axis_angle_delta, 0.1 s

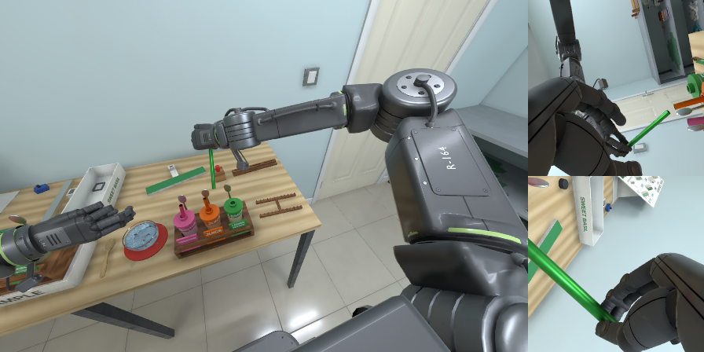R 609 -30 312, 82 -16 -55, 18 98 0, 5, tips 14 30 104, 20 48 105, 7 47 105, -8 36 47, -18 35 42. L 457 192 271, 76 -54 -37, 47 84 -26, 36, tips 12 -15 104, 20 -64 105, 6 -64 105, -8 -34 55, -18 -33 49. Base. Head -20 43. Camera 131 -27 599, 68 -25 -68, -35 -94 0

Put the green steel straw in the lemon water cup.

right position: 0.0 -0.1 0.0; gripper: 0.0; thumb: 0.2 2.2 -1.0; index: -0.2 -1.0 -0.4; middle: -0.3 -1.1 -0.6; ring: 0.0 0.0 0.0; little: 0.0 0.0 0.0
left position: 0.0 -0.1 0.0; gripper: 3.6; thumb: 0.0 0.0 0.0; little: 0.0 0.0 0.0
base: -0.1 0.3 -0.4
head: 0.2 0.0
